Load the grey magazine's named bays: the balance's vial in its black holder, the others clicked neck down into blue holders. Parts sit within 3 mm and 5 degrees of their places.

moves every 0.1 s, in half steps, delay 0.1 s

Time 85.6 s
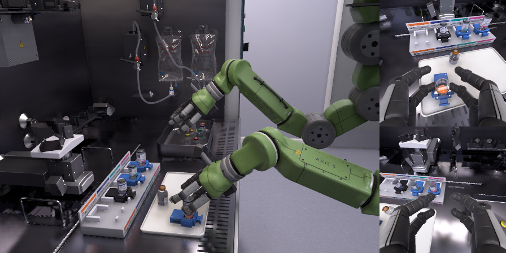C520 R486583485424565501502500600030t518477647i518523647m482525646r482475646e595587471 L492608415430565530540501592045t518531646i518469647m482481645r482520645e607581368

L503496498
L502480499500500500500
Re500498500 L502460499e494498502
L502436499
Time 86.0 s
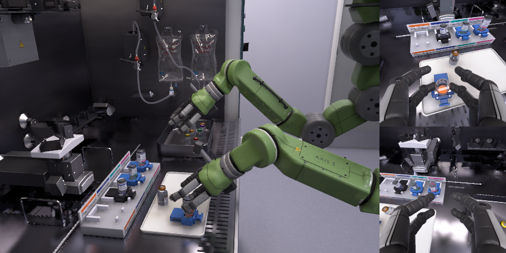C520 R485583485424565501502500600030t518477647i518523647m482525646r482475646e595587471 L492605414430565530540501592045t518531646i518469647m482481645r482520645e606581368

L497420499
L473422496501498502500
L446436489500494500500
L416464487500492500500
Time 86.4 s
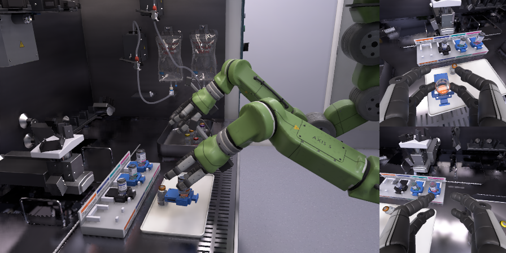C520 R486583485424564502502500600030t518477647i518523647m482525646r482475646e595587471 L488590414429565529539500592045t518531646i518469647m482481645r482520645e601578370

L398488485500490500500
L393500488500492500500
L398500492499494503500
L406504501499496503500
